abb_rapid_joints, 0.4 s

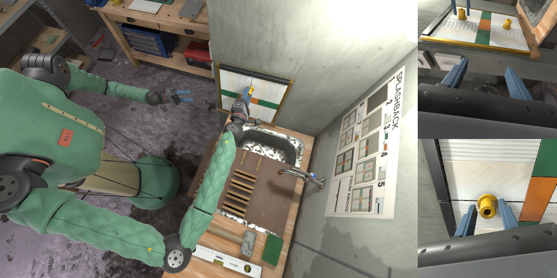R joints 67 31 -79 94 -27 0 -8, 901 117 318, 48 88 0, 22 -12 -97, 40. L joints -14 33 -15 137 -30 -34 139, 612 240 197, 99 -12 0, 1 8 -100, 70. Torso joints 866. Base. Camera 735 -379 1053, -5 38 -93, 99 -12 -10
T_ROB_R: MoveAbsJ [67.1,30.5,-78.9,93.5,-26.6,0.0,-8.2], vmax, fine, tool0;
T_ROB_R: g_MoveTo 40.4;
T_ROB_L: MoveAbsJ [-13.7,32.9,-15.1,136.6,-30.1,-34.1,138.5], vmax, fine, tool0;
T_ROB_L: g_MoveTo 69.5;
Set_torso [866.3];
Set_base [0.0,0.0,0.0];

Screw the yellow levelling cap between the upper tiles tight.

T_ROB_R: MoveAbsJ [66.6,30.2,-78.2,93.3,-31.0,0.2,-12.8], vmax, fine, tool0;
T_ROB_R: g_MoveTo 35.9;
